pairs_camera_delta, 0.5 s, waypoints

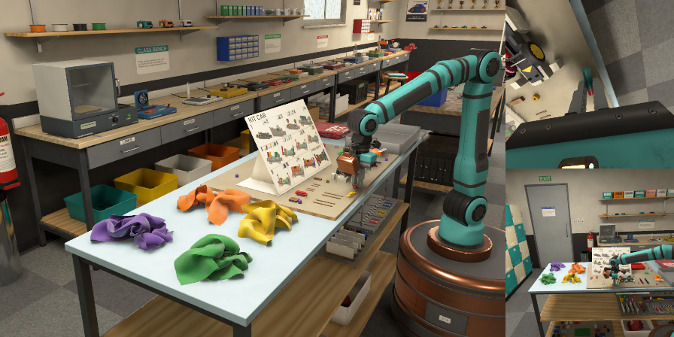R 379 53 1582, 0 94 34, 73 23 -64, 13. Base. Camera 618, 0 -94 -33

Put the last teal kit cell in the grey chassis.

position x=+2 y=-52 z=+14 rotation rx=+0.5 ry=+35.0 rz=+15.9 grip=-13 | base forward=+0 left=+0 turn_left=+0.0
